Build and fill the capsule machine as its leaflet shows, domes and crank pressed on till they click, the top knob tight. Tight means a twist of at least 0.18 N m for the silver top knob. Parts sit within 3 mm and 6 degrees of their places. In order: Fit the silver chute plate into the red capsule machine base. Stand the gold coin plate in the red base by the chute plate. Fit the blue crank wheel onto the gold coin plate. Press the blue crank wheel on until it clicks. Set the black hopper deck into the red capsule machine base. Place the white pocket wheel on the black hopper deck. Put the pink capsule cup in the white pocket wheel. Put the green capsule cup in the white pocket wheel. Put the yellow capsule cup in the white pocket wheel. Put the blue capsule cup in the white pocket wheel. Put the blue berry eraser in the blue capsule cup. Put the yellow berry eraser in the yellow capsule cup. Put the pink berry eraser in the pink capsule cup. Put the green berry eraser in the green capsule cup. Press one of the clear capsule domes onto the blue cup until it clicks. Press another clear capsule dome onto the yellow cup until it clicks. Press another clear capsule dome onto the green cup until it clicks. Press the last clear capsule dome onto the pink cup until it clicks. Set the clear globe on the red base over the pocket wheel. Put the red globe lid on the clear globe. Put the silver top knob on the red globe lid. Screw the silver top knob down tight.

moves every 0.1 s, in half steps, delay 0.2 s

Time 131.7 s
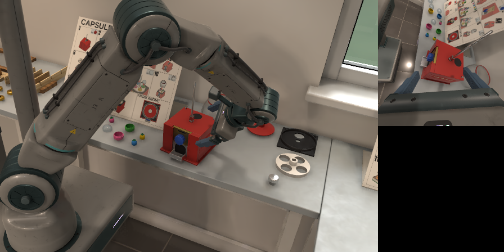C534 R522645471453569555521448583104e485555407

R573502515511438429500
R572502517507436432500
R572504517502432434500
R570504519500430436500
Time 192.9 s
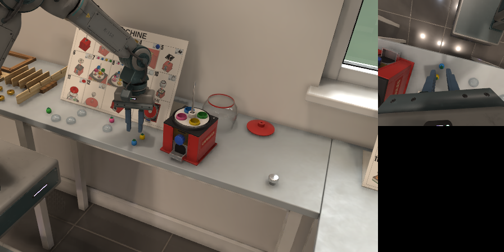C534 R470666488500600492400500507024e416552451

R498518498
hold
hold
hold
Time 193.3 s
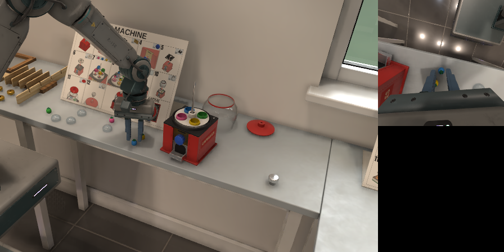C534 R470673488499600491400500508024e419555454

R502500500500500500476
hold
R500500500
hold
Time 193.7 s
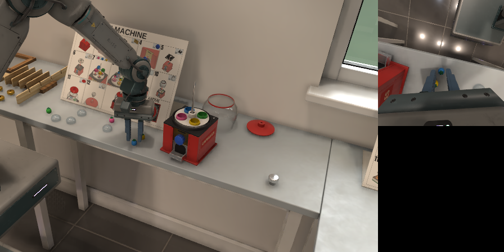C534 R470673488500600491400500508009e419555454

hold
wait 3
R498500500
hold
hold
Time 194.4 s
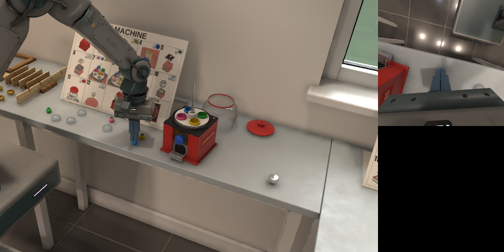C534 R470673488500600491400500508000e419555454

hold
R504470501500498500500
R510438503500496500500
R530406514500490500500
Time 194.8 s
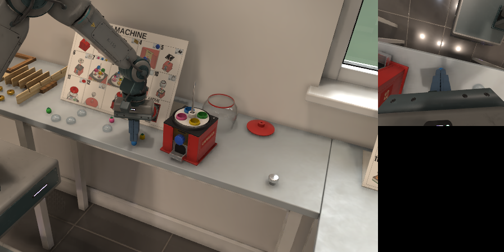C534 R469673488499600491400500508000e419555454

R555394525500482500500
R579394532500476500500
R590400534500476500500
R603412529500476502500
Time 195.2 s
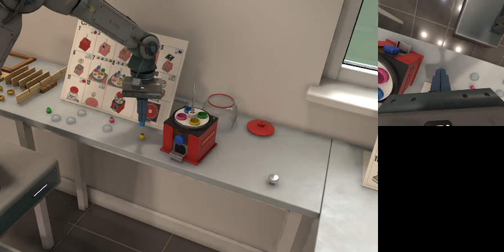C534 R477654491501600491400500498000e416552450

R612426522500478502500e559548524
R610450510500482500500e563556524
R596476502500486498500
R567506496
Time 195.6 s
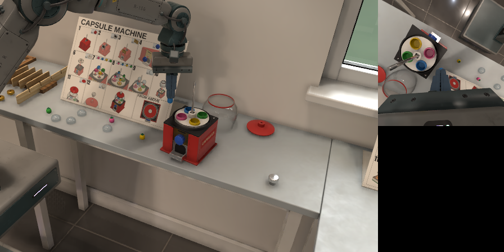C534 R499637496501600491402499483000e426558452

R537524497500496500500
R514522500
hold
hold
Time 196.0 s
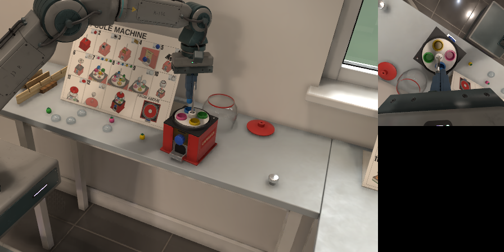C534 R510638496501600491403499477000e435567455

hold
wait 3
R498522500
R498542500
R498546500
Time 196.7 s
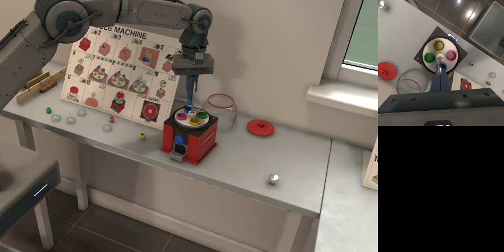C534 R511638496502600491403500477000e436568455

R500530500
R500514498
hold
hold
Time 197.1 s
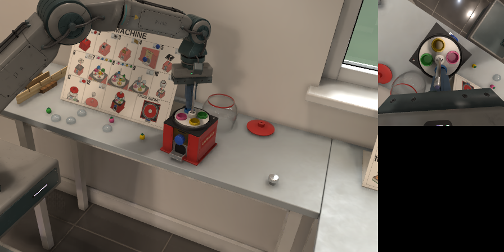C534 R511646496502600491403500477000e437569455

R500500500
R500500500500500500513
hold
hold
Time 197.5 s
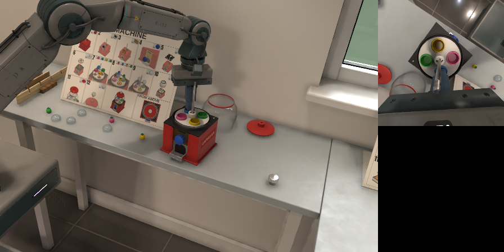C534 R511647496502600491403500477000e437569455

hold
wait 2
R498474502500502500500
R491448505500508500500
R468438510500528500500
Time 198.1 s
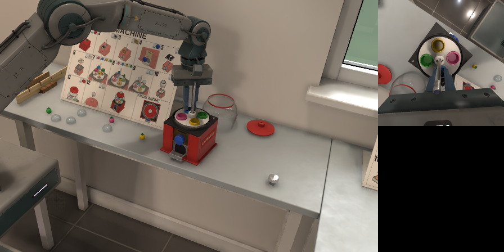C534 R511646496502600491403500477013e437569455

R446448513500552500500
R428470513500576500500
R420492508500592500511
R421516502500600500500
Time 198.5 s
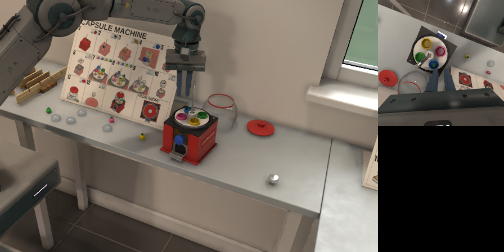C534 R503635498500600491400500503013e432565455

R428534497500600502500
R435550492500600502500e459478507
R439562490500600502500
R443576491500596500500
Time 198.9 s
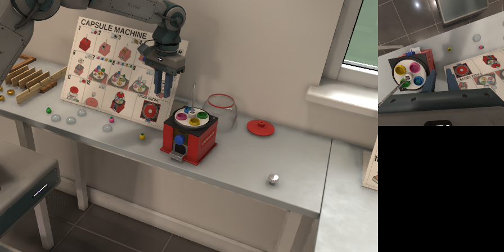C534 R488640499494600494425500566024e422557456

R451588490500588500500
R467590492500564500500
R480580495500536500500
R492550497500514500500
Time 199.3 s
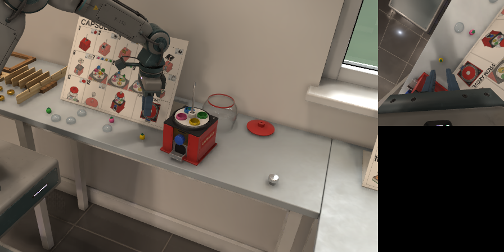C534 R477656497492600498480500598024e416555458

hold
R500500500
hold
R500504500
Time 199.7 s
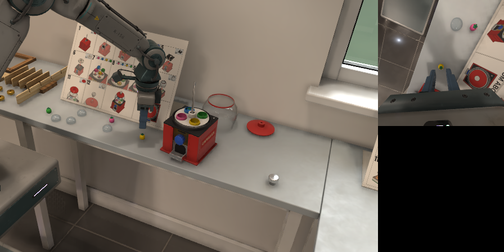C534 R475664496492600499490500599024e417557460

R500522500
R500540500
R500544498
R500534498
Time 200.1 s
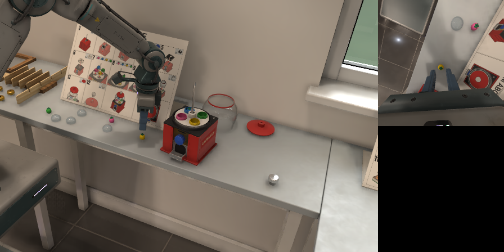C534 R475667496492600499490500599024e418557461

R498518498
hold
hold
hold
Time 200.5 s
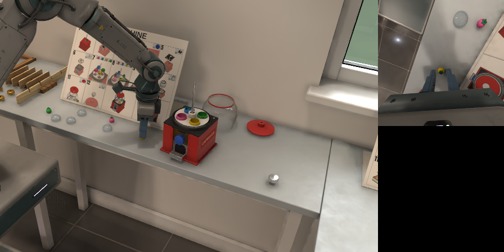C534 R475673496491600499490500599024e420560463

R500500500500500500476
hold
hold
hold
hold
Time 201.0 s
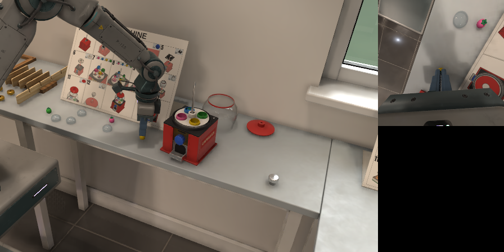C534 R475673496492600499490500599001e420560463

hold
R504468499500504500500
R509432495500512500500
R522398485500530500500
R538386473500550500500e475472475
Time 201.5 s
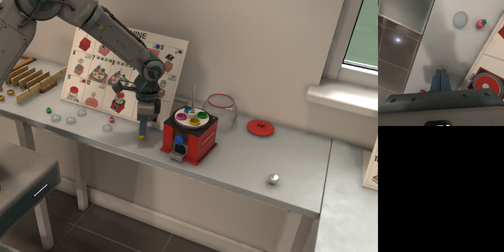C534 R475672496491600499491500600001e420559462

R553386462500568500500
R560394459500580500500
R568408454500586500500
R577420453500588500500
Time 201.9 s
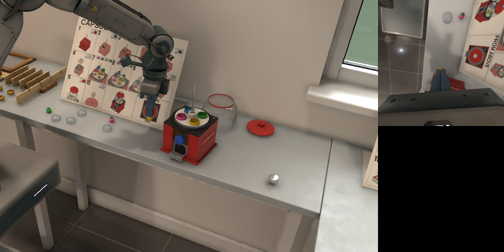C534 R482650491492600502522500597001e415554457

R587442453500590500500
R592464457500588502500
R590492475500578500500
R577514498500562500500
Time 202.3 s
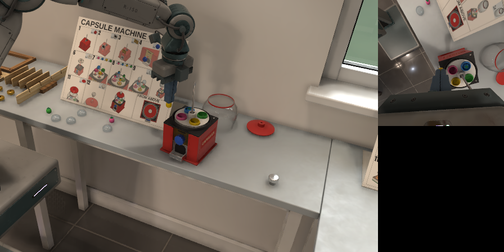C534 R497633482495600506575500566001e418554454

R553536513500540500500
R530546514500520500500
R511532509500508498500
R501512504
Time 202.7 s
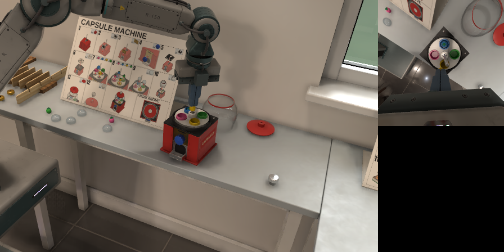C534 R513634479497600508596501527001e429563457

hold
hold
hold
hold
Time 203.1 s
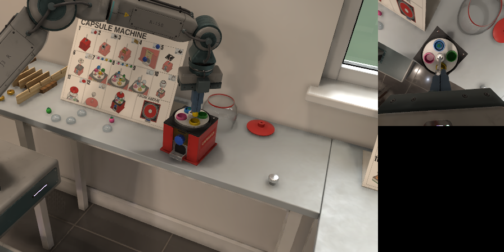C534 R514639480498600508597500523001e430565459

hold
R500520498
R500540498
R500544498
R500530500e502510512
hold
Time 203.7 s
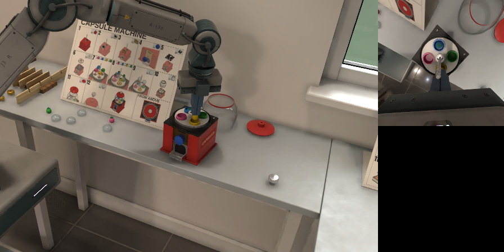C534 R514643480498600508597500523001e431566459

hold
R500500500
hold
R500500500500500500512
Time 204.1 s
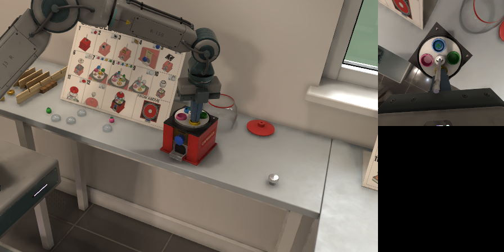C534 R514646480498600508597500523001e431567461

hold
hold
hold
hold
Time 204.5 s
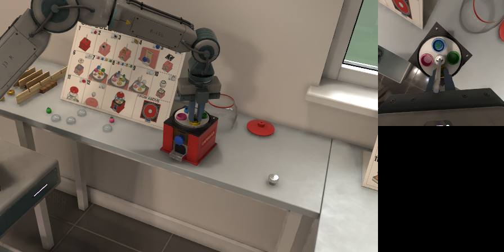C534 R514646480498600508597500523013e431567461

hold
R498476498500498500500
R493452493500494500500
R474438485500482500500
R454444480500466500500
R430458493500444500500
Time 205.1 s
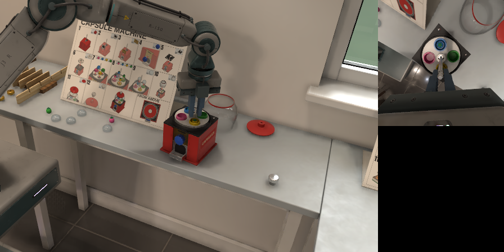C534 R513640479498600508597500526013e430565460

R416476513500428500500
R409494535500418500500
R409508547500414500500
R412518555500412502500
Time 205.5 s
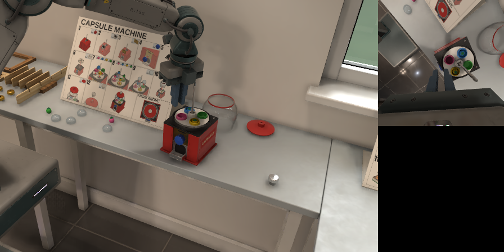C534 R499633480495600507578500563013e420556454

R414524560498412502511
R416530562500412500500
R416532562500412500500
R416534560500414500500
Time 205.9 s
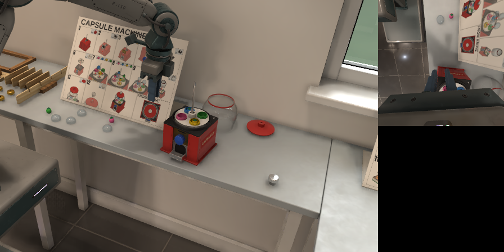C534 R481637492492600502526500597024e412551453

R418536562500414500500e477500519
R416538562500414500500
R418546560500416502500
R424558557500420502500
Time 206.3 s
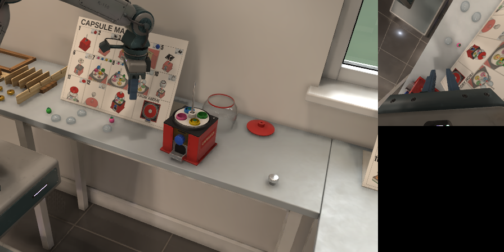C534 R464644505493600497465500594024e407550456

R433570550500428500500
R451574536500450500500
R473570519500474500500
R491544507500490500500
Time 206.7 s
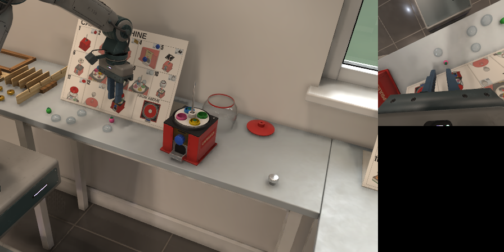C534 R450657516495600493422500562024e405552461

R496518501
hold
hold
hold
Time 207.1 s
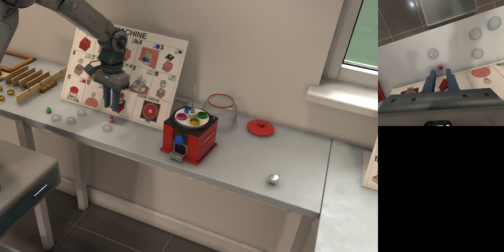C534 R447665518495600492417500556024e407555466

hold
R502498500
hold
R500498498
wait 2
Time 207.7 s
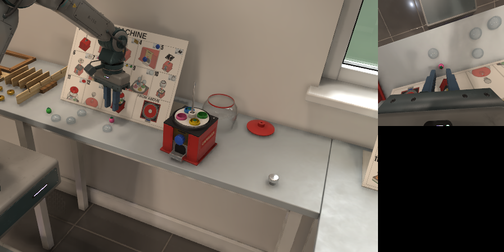C534 R448664518495600492417500556024e407555466

hold
R500522500
R500542500
R500548500
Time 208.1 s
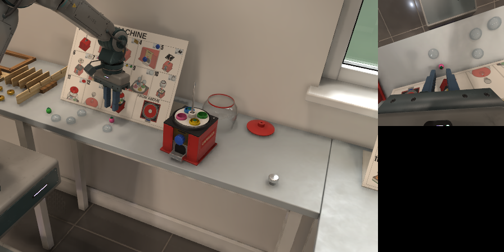C534 R448664518495600492417500556024e407555465

R500534500
R500516500
R500506500
hold
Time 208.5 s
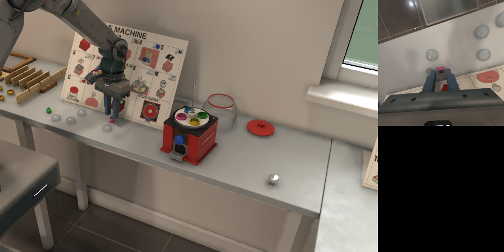C534 R448672518495600492417500556024e409558468

hold
R500500500500500500476
hold
hold
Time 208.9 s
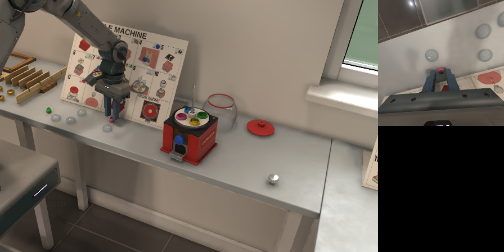C534 R448673518495600492417500556023e410558469

hold
hold
hold
R502472498502496500500
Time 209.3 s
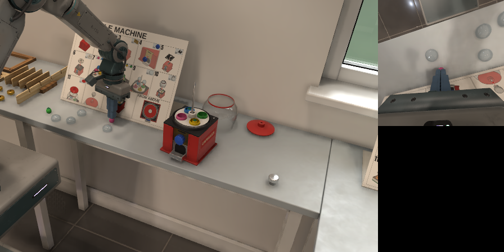C534 R448673518495600492417500556000e410558469

R511440495502490500500
R530416486500470500500e488472464
R552412474500448500500e499476462
R569418466500430500500
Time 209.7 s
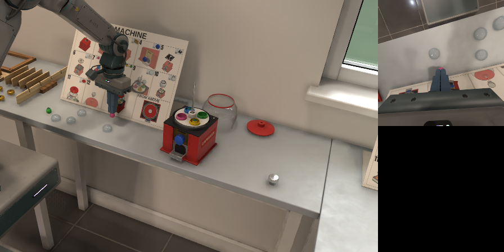C534 R449665517496600493415500552000e409556466

R578428459500420500500
R580440458500416500500
R582446456500414500500
R582448454500414500500
